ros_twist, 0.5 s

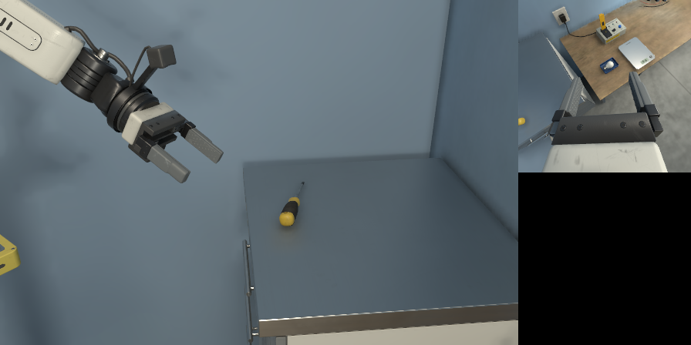R 327 -343 1189, 17 -86 -48, -96 -25 9, 68. Camera -64 -793 1464, 67 59 -44, 65 -76 -2

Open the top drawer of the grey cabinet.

twist: {linear: {x: 0.029, y: 0.020, z: -0.035}, angular: {x: 0.02, y: 0.15, z: 0.15}}
gripper: {position: 0.038}
